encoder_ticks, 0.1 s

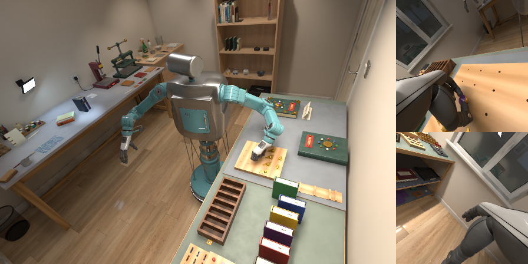R joints 25 54 -12 124 43 -86 34, 464 -326 128, 0 0 -100, 100 0 0, 96, tips 15 -12 123, 21 106 124, 4 106 125. L joints -41 31 52 124 84 -76 -53, 229 437 38, 2 -2 -100, -81 59 -3, 8, tips 17 -30 106, 18 -62 108, 6 -44 67. Torso joints 329. Base. Camera 1102 554 1014, -67 -38 -63, -37 92 -15
2328,2657,1909,3464,2534,1071,2435,96,15,-12,123,21,106,124,4,106,125,1583,2398,2640,3458,3005,1179,1441,8,17,-30,106,18,-62,108,6,-44,67,329,0,0,2048

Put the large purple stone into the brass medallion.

2328,2657,1910,3464,2535,1071,2435,96,15,-12,123,21,106,124,4,106,125,1571,2397,2683,3488,3017,1165,1487,6,17,-30,106,18,-59,106,6,-44,67,329,0,0,2048
